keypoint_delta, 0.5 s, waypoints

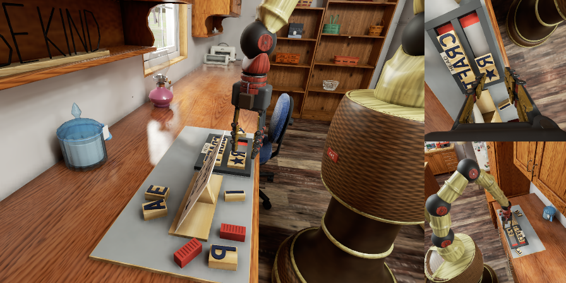R 107 312 587, 0 100 1, 89 0 -46, 48. Camera 396, 2 45 89, 100 -4 0

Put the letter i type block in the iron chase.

R479497390548501518455501480
